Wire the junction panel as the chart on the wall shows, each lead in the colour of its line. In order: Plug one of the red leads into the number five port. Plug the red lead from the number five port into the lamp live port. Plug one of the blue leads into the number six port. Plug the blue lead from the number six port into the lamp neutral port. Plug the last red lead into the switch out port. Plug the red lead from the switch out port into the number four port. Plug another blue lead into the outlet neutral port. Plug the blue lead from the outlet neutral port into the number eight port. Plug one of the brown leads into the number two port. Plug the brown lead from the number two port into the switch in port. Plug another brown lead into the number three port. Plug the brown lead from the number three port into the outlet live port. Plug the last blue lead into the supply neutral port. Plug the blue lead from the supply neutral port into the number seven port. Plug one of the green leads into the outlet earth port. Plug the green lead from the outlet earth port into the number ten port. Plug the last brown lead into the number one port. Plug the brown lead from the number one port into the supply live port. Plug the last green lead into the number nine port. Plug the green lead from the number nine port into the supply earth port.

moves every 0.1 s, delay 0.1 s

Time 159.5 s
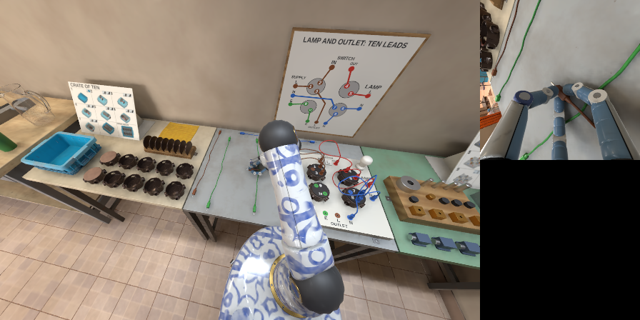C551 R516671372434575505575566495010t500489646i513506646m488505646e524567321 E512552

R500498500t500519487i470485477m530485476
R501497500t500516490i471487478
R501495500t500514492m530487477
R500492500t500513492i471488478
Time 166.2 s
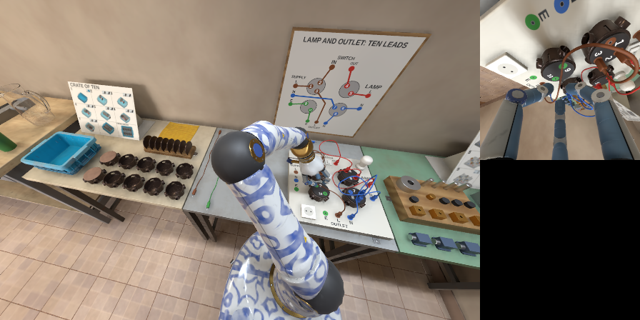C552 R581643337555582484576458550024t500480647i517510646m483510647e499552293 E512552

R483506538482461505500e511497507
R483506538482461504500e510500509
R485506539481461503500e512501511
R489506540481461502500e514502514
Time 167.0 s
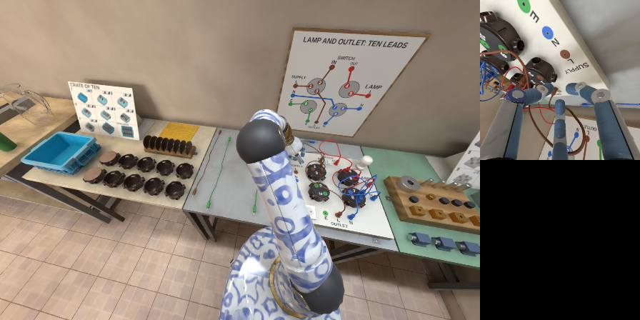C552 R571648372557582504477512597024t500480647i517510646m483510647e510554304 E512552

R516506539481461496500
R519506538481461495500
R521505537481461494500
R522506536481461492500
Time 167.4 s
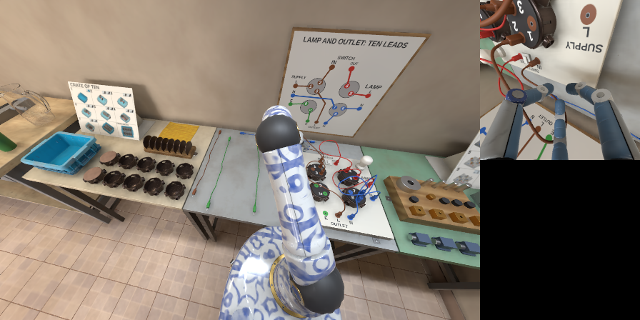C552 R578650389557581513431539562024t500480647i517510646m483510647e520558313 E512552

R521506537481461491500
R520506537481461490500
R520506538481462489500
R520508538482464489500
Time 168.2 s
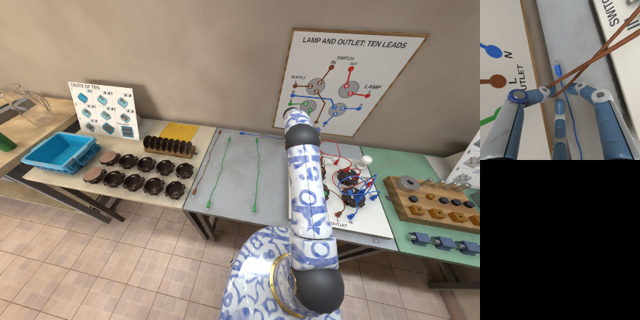C551 R596657419557577527431564465020t500485645i517509646m483510647e543576328 E512552

R501512511t500492502
R499507509501498500500t500490504
Rt500489504
Rt500499501
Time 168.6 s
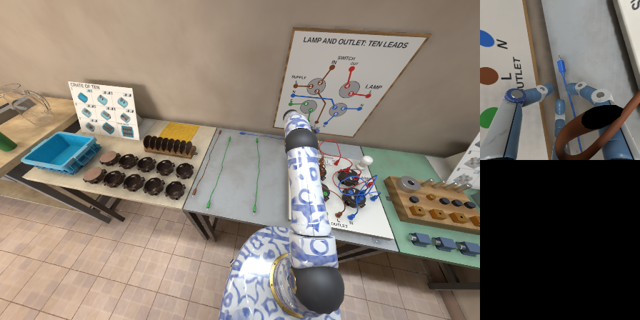C552 R596662422557577529432564464024t500479647i517510647m483510647e545582330 E512552

R500498498t500502500
hold
R501501501
R505507506500502500500
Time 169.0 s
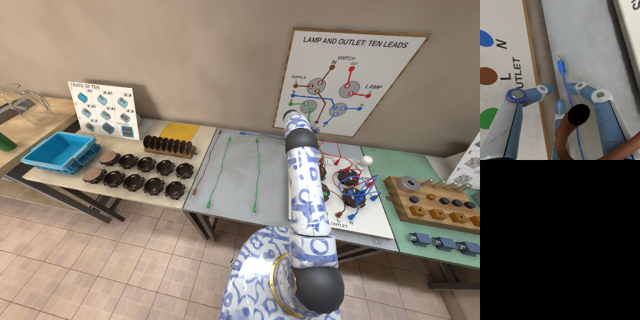C552 R596662422557577529432564464024t500480647i517510647m483510647e545582330 E512552

R508514510500503500500
R506518508
R502516503
R500512500
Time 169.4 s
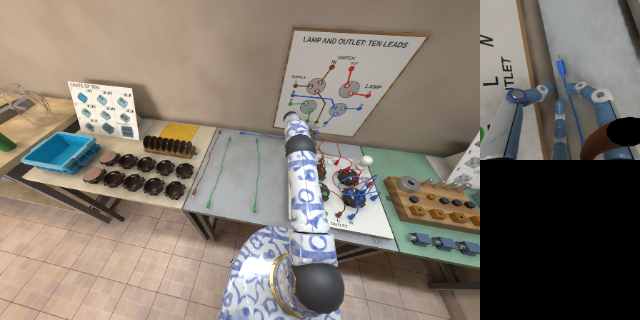C552 R599667425558577527431564466023t500480647i517510647m483510647e547591333 E512552

R500510499
R499505496
R498501490
R497499481
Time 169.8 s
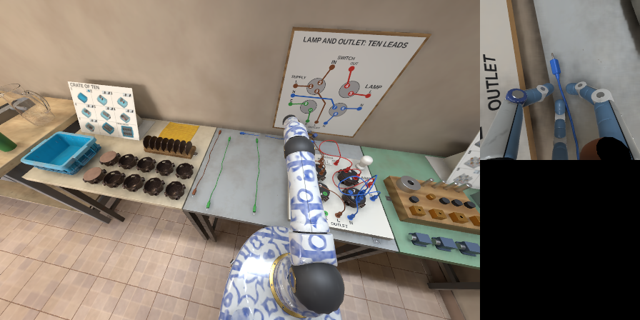C552 R599671424558577528431564466024t500480647i517510647m483510647e547593333 E512552

R496499474e483471492
R496499471
R496499473500501500500
R497499481
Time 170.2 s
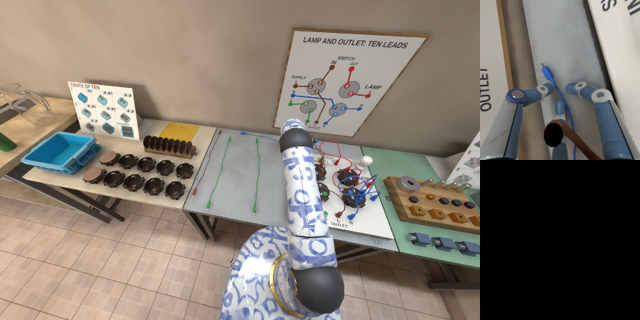C552 R597671414558576529432565466023t500480647i516509646m483510647e541581330 E512552

R498501488i502503501
R500498494i506508502
R501494497500503499500i508510503
R501490502501505498500i509511504
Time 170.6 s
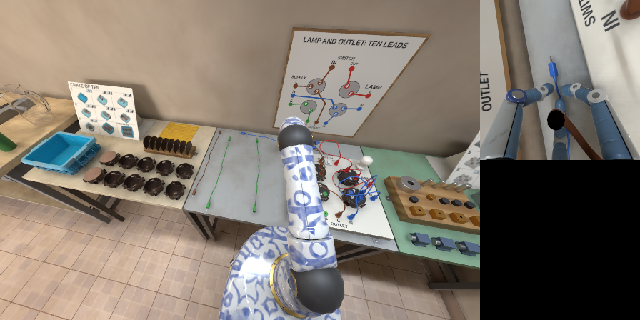C552 R596669410558577527431564466020t500480647i512505645m483510647e538576328 E512552

R502488507501507498500i508509503
R503491508501506498500i503502501
R503496507501504498500i499498499
R501498504501502499500i497496499
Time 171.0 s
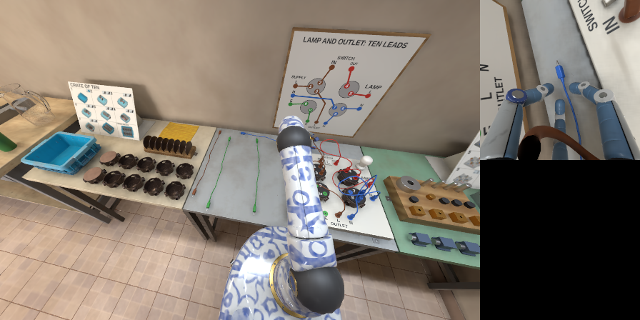C552 R597665412562575523430566473027t500480647i520514648m483510647e538579329 E512552

R500499503
hold
hold
hold
R505501501500506500500
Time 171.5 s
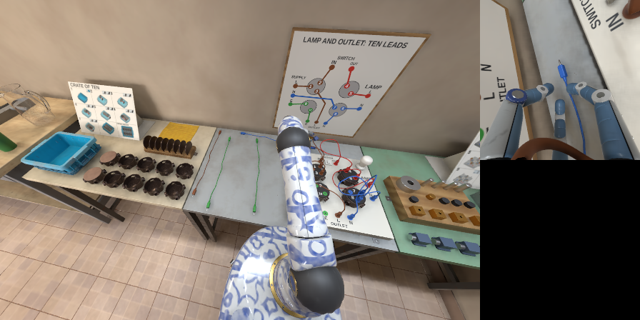C552 R597665413563574522430567474024t500480647i517510647m483510647e538580329 E512552

R510502502500512501500
R512504502500514501500
R512503501500514500500
R511503501500514499500
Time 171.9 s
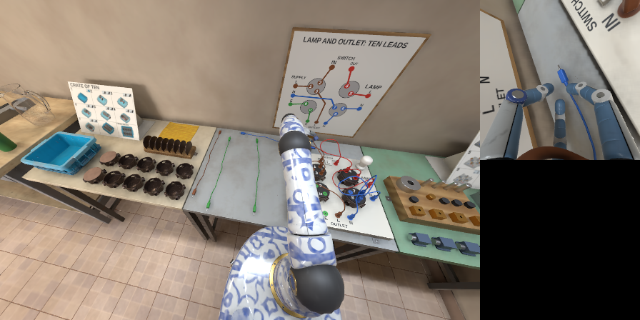C552 R601666413565575513427566484024t500480647i517510647m483510647e542587332 E512552

R511504502501513499500
R511509500501508499500
R512513498
R508512498
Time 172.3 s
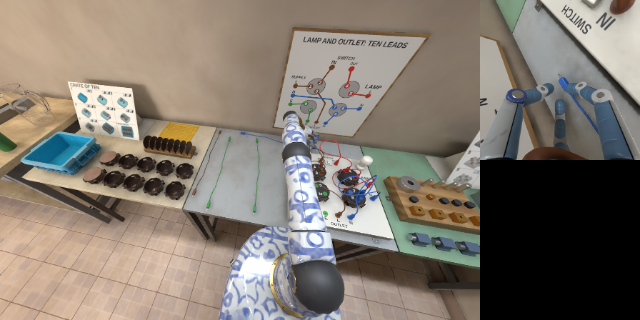C552 R606668413567575502426567498024t500480647i517510647m483510647e548602334 E512552

R504508499500500500500
R502504500
hold
hold
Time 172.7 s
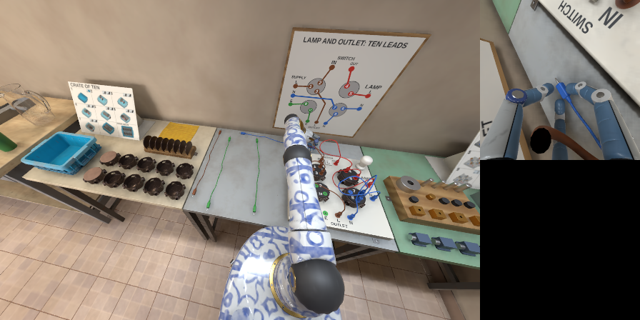C551 R608672413567574501426567498023t500480647i517509647m483509646e550605335 E512552

hold
Rt500506499i496498500m504498500
R501502500
Rt500505500i495498500m504498500
R501501500t500504500i496499500m504499500
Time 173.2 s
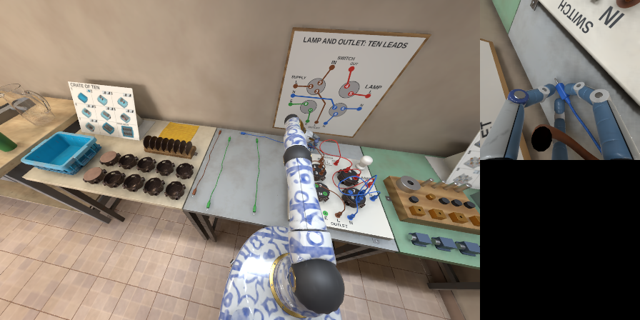C551 R608672413567574501426567498016t500484646i515507646m486507646e550605335 E512552

R501501500t500504500i500502500m500502500
Rt500503499i495499498m505499498
R501500500t500508496i486494493m513494493
R500498500t500514492i478489487m522489487
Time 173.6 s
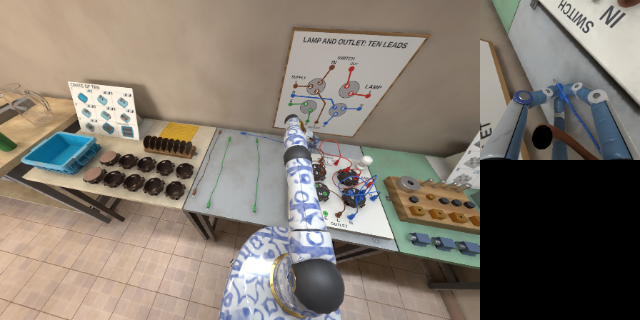C551 R609672413567574501426567498011t500489646i514506646m487506646e550605335 E512552

R500496500t500517489i474487482m526487482
R500495500t500514491
R500492500
R499486500
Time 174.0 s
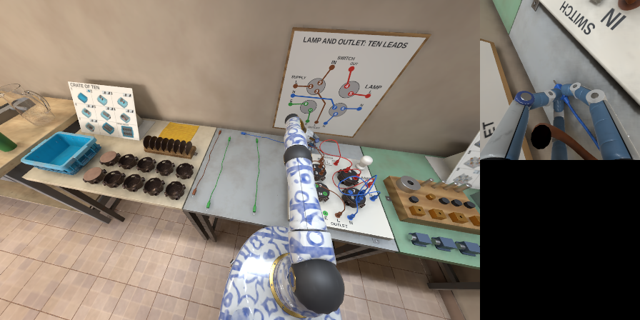C552 R609671413567574501426567498004t500495642i512503646m489504645e550604334 E512552

R495476500504502502500
R490467501510504505500
R482458502517506510500
R476452504522508513500
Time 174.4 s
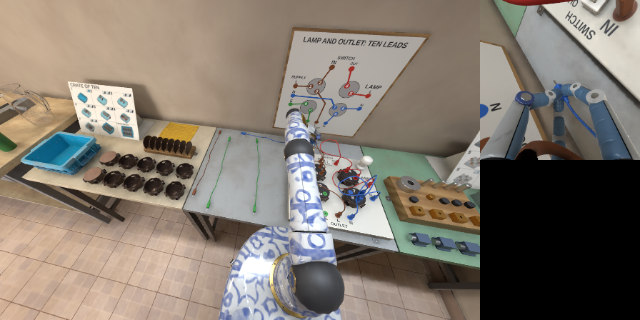C552 R606662413565576505424564504003t500495642i512503646m489504645e548594333 E512552

R472448505524510516500
R469448505525510518500
R468447506525510519500
R468446506524511520500
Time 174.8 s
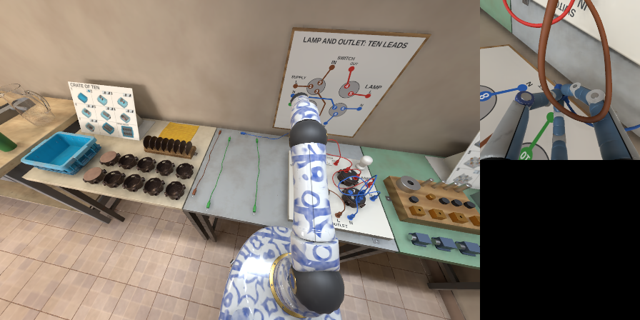C552 R594640416549583526415540534003t500495642i512503646m489504645e544568323 E512552

R469447506523511522500
R468448507522511523500
R468447507521510523500
R468448506521510524500
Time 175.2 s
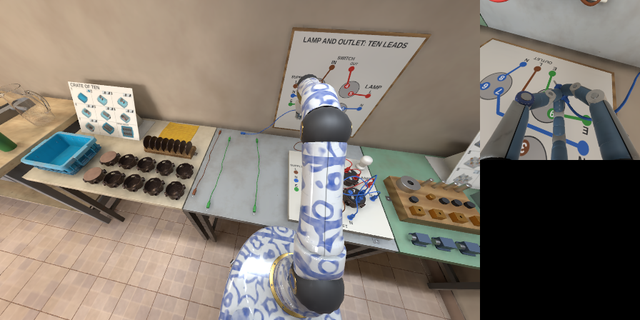C551 R579617420530582549417497555003t500495642i512503646m489504645e544551311 E512552

R469449500520509525500
R471452492517510526500
R479464481509515524500
R488479472500521523500
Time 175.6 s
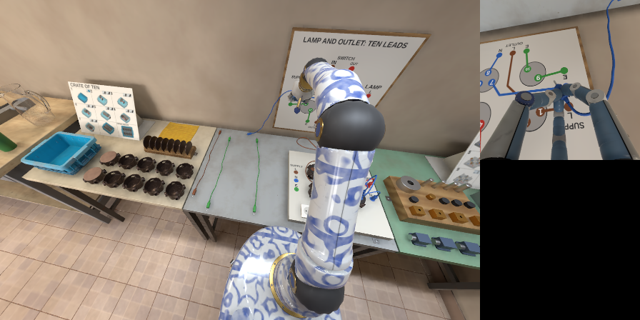C551 R565595420511572569435453560003t500495642i512503646m489504645e544540297 E512552

R495491466496524522500
R500498464495525521500
R502503462494526520500
R502506462494527519500
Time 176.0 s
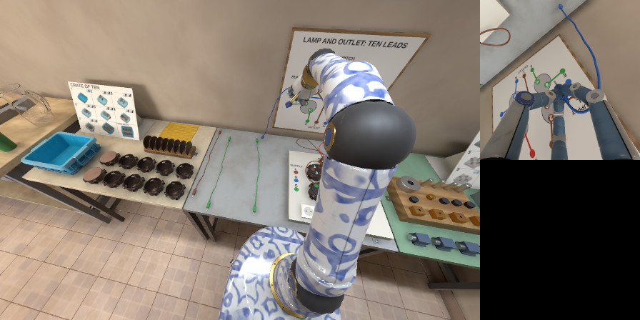C551 R561589406509576564477439576003t500495642i512503646m489504645e542534286 E512552

R503511462494527518500
R504517461494527515500
R504530458495527508500
R504541456495526501500
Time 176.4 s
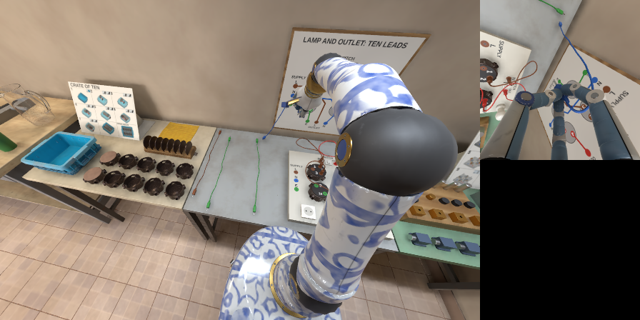C552 R562594389511583554524445580003t500495642i512503646m489504645e540530276 E512552

R503549458496525498500
R504554462497525496500
R504556464498525495500e482503507
R504555465499525495500
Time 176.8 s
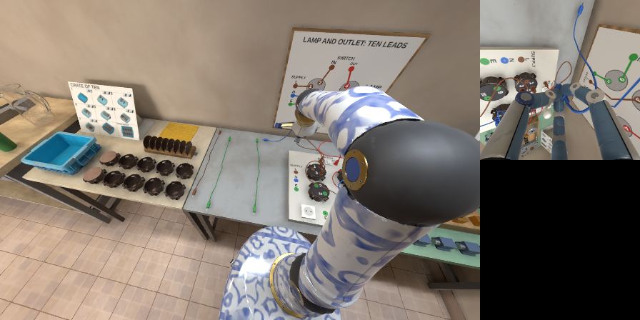C551 R564614371530585543552448567003t500495642i512503646m489504645e538529270 E512552

R503555465501525494500
R504555467503524493500
R503551474503518494500
R502545482502512496500
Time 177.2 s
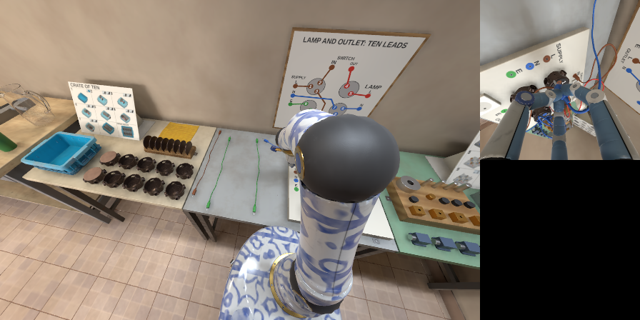C551 R566638356550581530569442544003t500496642i512503646m489504645e525533278 E512552

R501535489501506498500
R500523495
R501512499
hold
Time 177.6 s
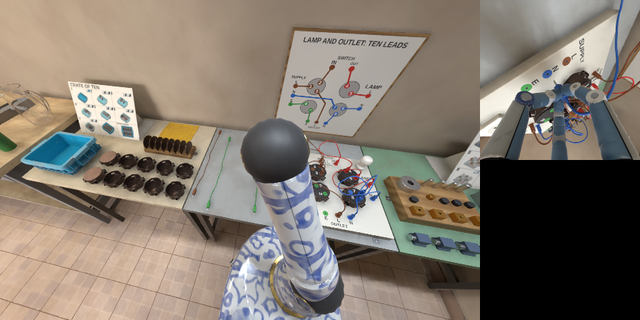C552 R567654351556579525570438535003t500496642i512503646m489504645e511541287 E512552

R500501500
hold
hold
hold
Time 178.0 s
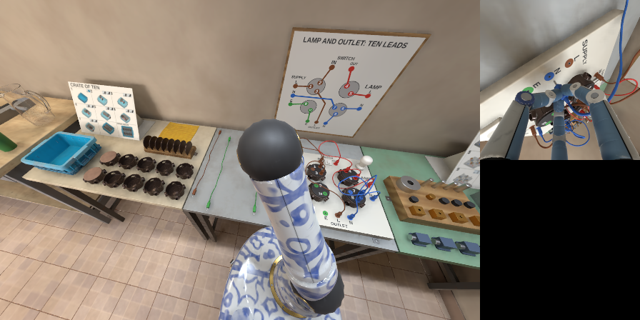C552 R567656351556579525571439535003t500496642i512503646m489504645e510542289 E512552

R500503501496504498500
R498506502492507496500
R498507502494505497500
R499506501
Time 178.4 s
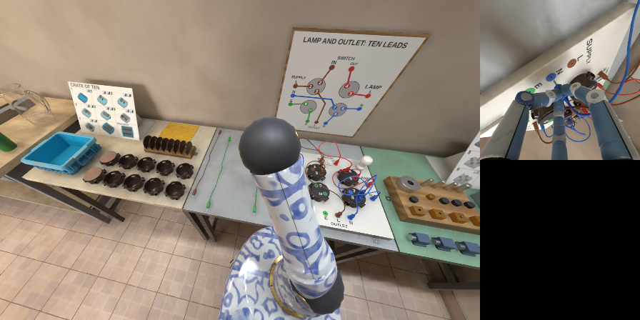C552 R567657351560578516571439535003t500496642i512503646m489504645e511544292 E512552

R500505499
R500506500
R501508500
R501508500
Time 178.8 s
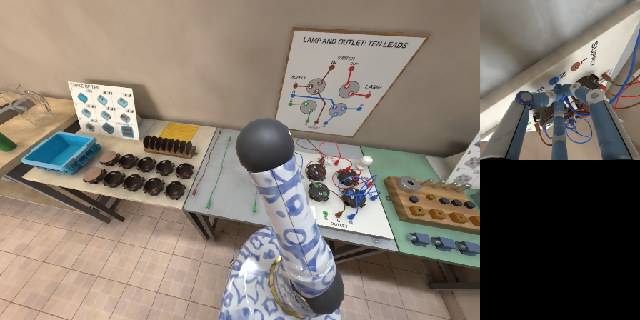C551 R566660351560578515571439535003t500496642i512503646m489504645e510546294 E512552

R501506500
hold
hold
Rt500510494i474489482m524487483
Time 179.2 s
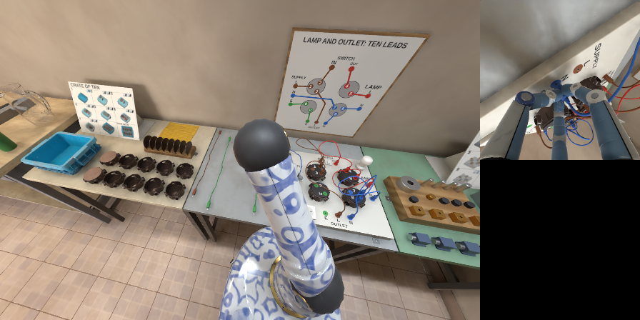C551 R567662351560578515571439535003t500496642i512504646m489504645e509548296 E512552

Rt500507496i479491487m519490488
R501500501t500503499i493497497m507497497
R501500501500500501500t500499500i501500500m500501500
R502499500498500504500t500499500i501501500m499501500
R503497500496500510500t500498500i501501500m499501500
R506493499493499523500t500497500i501501499m499501499e560476495
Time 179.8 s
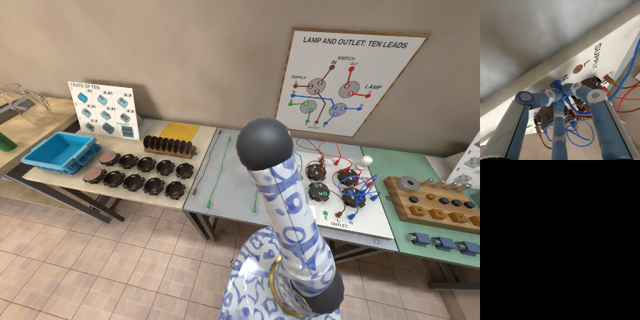C551 R567661351558580515572441536006t500495642i514505646m487505646e511546296 E512552

R510488499490499534500t500496500i502502500m498502500e577475491
R510486500490498537500i502502500m498502500e573485493
R507489502492498532500i501502499
R504492502495498524500
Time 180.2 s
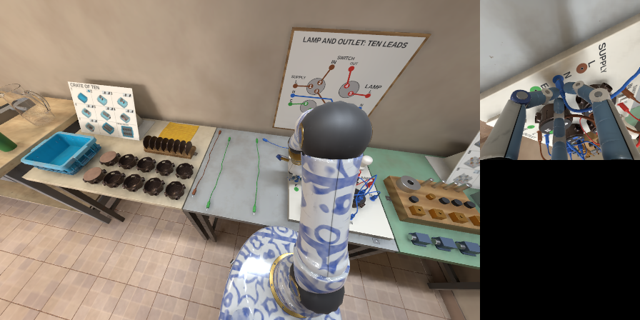C551 R568658350522598504588479542013t500490643i517506647m486506646e537538293 E512552

Rt500497501i500501500
R500499500499500504500t500494503i500501501m499501501
Rt500493503i500502501m499502500
Rt500494503m499502501
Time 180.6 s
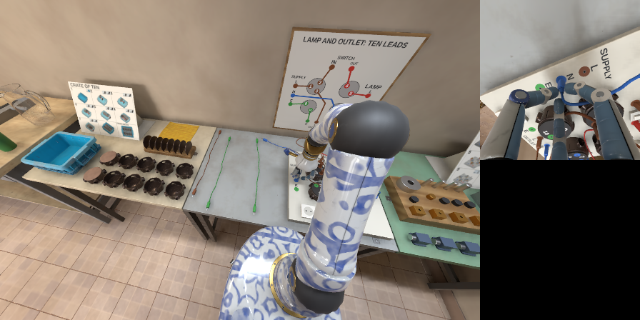C551 R569656351501600500590499544016t500488643i517508646m485507646e547538294 E512552

Rt500491502i504504500m495504500
hold
Rm496503500
Rt500498500
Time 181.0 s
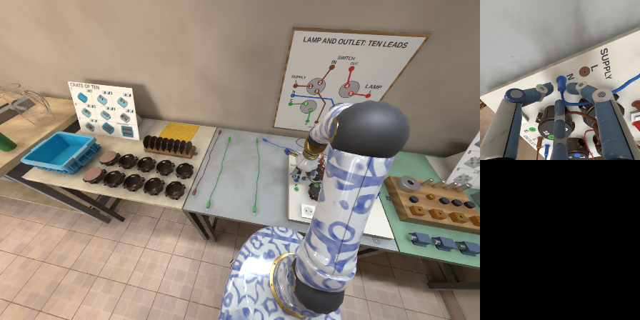C552 R569656351500600499590500544028t500478646i519511646m481510646e548538294 E512552

Rt500499500
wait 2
R501499502t500505500i496498500m504498500
R501499503
Rt500505500m504498500
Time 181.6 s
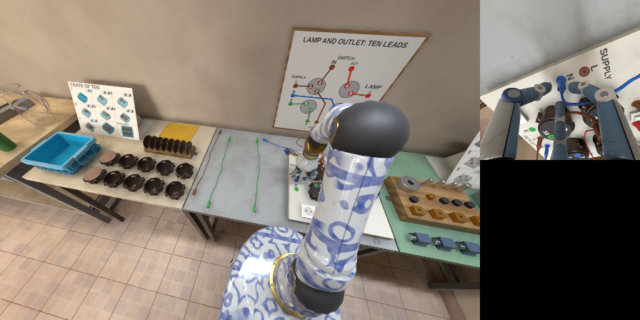C551 R569655351500600499590500544031t500477647i520512646m480512646e548539294 E512552

Rt500505500i496498500m504498500
R500500500t500505500i496498500m504498500
Rt500505500i496498500m504498500
R500501500t500505500i496498500m504497500
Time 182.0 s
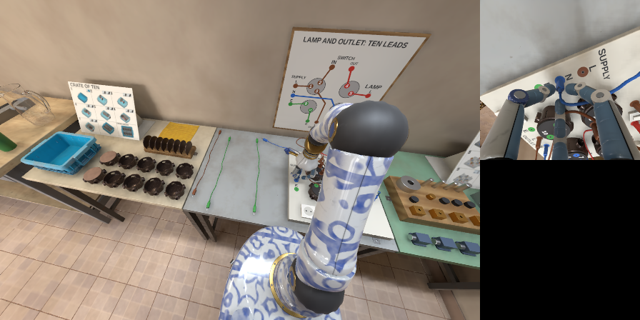C551 R569655351500600499590500544019t500484647i516509647m485509647e548539294 E512552

Rt500505500i496498500m504497500
R500501500t500505500i496498500m504497500
R500501500t500505500i496497500m504498500
R500503500t500505500i496497500m505498500
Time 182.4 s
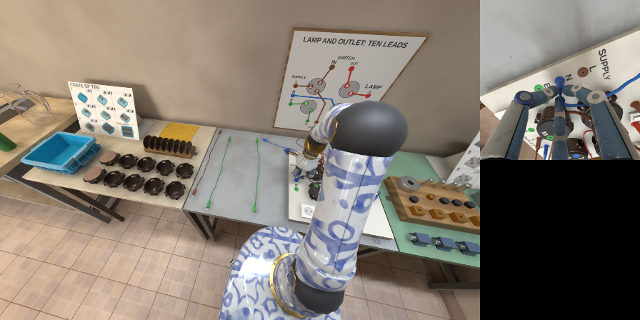C552 R569656352500600499590500544008t500490647i511507647m489506647e548539295 E512552

R500505500t500500499i498498500m505498500
R500510499t500499500i500499500m503498500
R500515499t500511494i487492492m513493492
R499514499t500521488i476486482m524487481
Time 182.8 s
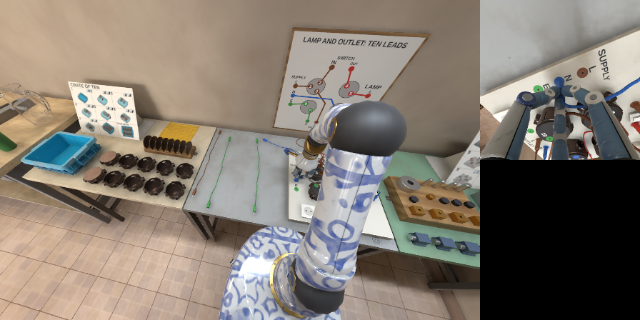C551 R569657352501600500590499544004t500491647i510506647m492504647e548539296 E512552

Rt500528482i467482473m531483472
R500509499i468482473
hold
Rt500525483i468482474
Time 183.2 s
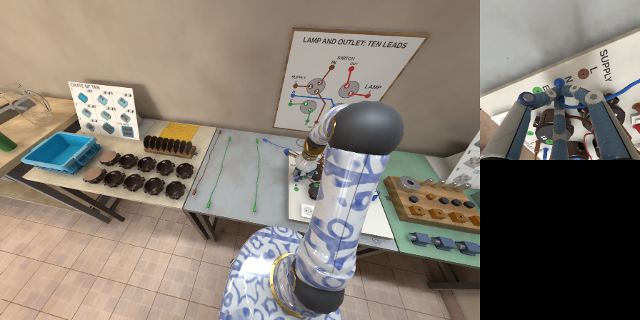C551 R569658352501600500590499544002t500494646i510505646m492504647e548540296 E512552

R500507499t500517489i476487483m523488482
R500505499t500500497i493497495m506498494
R500504499t500488501i506504500m493505500
R500502499t500486501i508505500m490507500
R500500499t500486502i509506502m489507502
